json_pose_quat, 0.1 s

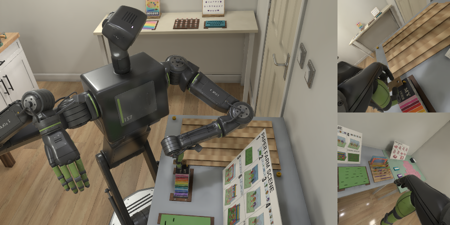R 302 -308 420, 0 0 -100, 100 0 0, 96, tips 15 -12 123, 21 106 124, 4 106 125, -13 107 122, -28 104 102. L 190 113 64, 5 -2 -100, 77 -64 5, 10, tips 18 -29 107, 18 -64 108, 6 -45 64, -10 -42 57, -22 -41 52. Base. Camera 942 -365 1069, -67 40 -63, 56 83 -7
{"right": {"position": [0.302, -0.308, 0.420], "rotation": [0.001, -0.707, -0.707, 0.000], "gripper": 0.096, "thumb": [0.015, -0.012, 0.123], "index": [0.021, 0.106, 0.124], "middle": [0.004, 0.106, 0.125], "ring": [-0.013, 0.107, 0.122], "little": [-0.028, 0.104, 0.102]}, "left": {"position": [0.190, 0.113, 0.064], "rotation": [0.021, 0.906, 0.423, 0.019], "gripper": 0.010, "thumb": [0.018, -0.029, 0.107], "index": [0.018, -0.064, 0.108], "middle": [0.006, -0.045, 0.064], "ring": [-0.010, -0.042, 0.057], "little": [-0.022, -0.041, 0.052]}, "base": [0.000, 0.000, 0.000]}

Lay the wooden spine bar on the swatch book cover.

{"right": {"rotation": [0.000, -0.707, -0.707, 0.001]}, "left": {"position": [0.201, 0.120, 0.062], "rotation": [0.031, 0.904, 0.426, 0.028], "gripper": 0.000, "thumb": [0.017, -0.031, 0.105], "index": [0.018, -0.060, 0.106], "little": [-0.021, -0.040, 0.053]}}
